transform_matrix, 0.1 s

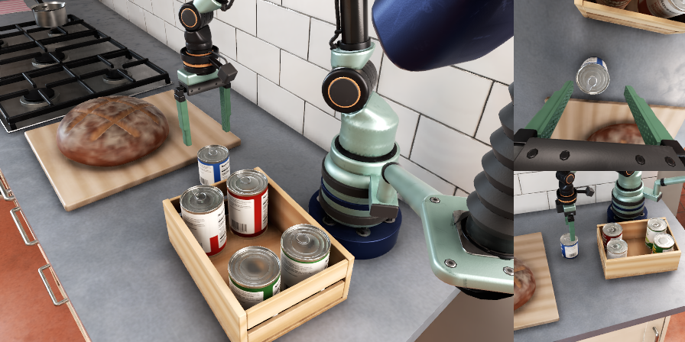R 307 -75 141, 0 0 -100, 68 73 0, 80. Camera 66 626 571, 16 -80 -58, -98 -19 -1
matrix: -0.730 0.683 -0.001 0.307 0.683 0.730 0.000 -0.075 0.001 0.000 -1.000 0.141; gripper: 0.080

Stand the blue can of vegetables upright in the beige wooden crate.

matrix: -0.674 0.738 -0.001 0.307 0.738 0.674 0.000 -0.091 0.001 0.000 -1.000 0.122
